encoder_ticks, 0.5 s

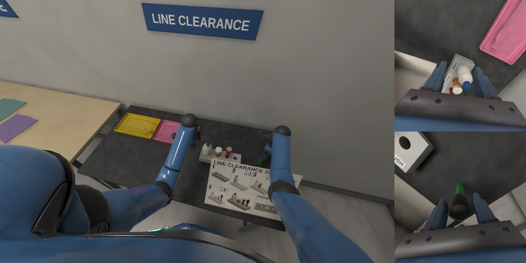R joints 7 34 58 0 -92 113, 629 -281 965, 1 0 -100, 86 -50 1, 54. L joints -8 17 100 0 -111 -67, 541 153 1049, 10 -1 -99, 96 26 10, 56. Torso joints 830. Base. Camera 104 18 1750, 60 15 -78, 24 -97 0
2124,2434,2711,2047,1004,3338,54,1960,2244,3188,2048,781,1282,56,830,0,0,2048

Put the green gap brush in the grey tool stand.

2125,2434,2711,2047,1004,3338,29,1959,2244,3188,2048,781,1282,56,830,0,0,2048
